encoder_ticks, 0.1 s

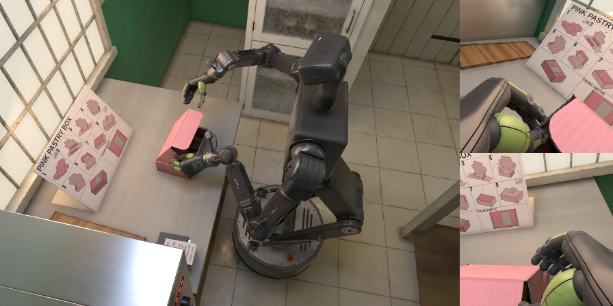R joints 52 47 -44 118 56 -72 90, 503 -112 1005, 6 70 -72, 95 -27 -18, 51, tips 15 14 124, 21 80 125, 4 80 126, -12 80 122, -27 82 110. L joints 15 18 -36 125 -24 -82 116, 509 120 923, 72 -43 -54, -51 -86 0, 0, tips 16 -40 124, 24 -56 126, 7 -54 125, -10 -43 56, -22 -42 51. Torso joints 402. Base. Camera 205 826 2075, 8 -56 -83, -98 -20 4
2642,2588,1550,3396,2681,1233,3076,51,15,14,124,21,80,125,4,80,126,-12,80,122,-27,82,110,2217,2251,1642,3466,1771,1114,3364,0,16,-40,124,24,-56,126,7,-54,125,-10,-43,56,-22,-42,51,402,0,0,2048

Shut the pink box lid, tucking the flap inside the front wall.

2704,2523,1531,3300,2780,1203,2977,58,15,10,124,21,84,125,4,85,126,-12,85,122,-27,86,110,2219,2252,1640,3461,1783,1115,3358,0,16,-59,116,21,-43,121,6,-48,123,-10,-43,56,-22,-42,51,402,0,0,2048
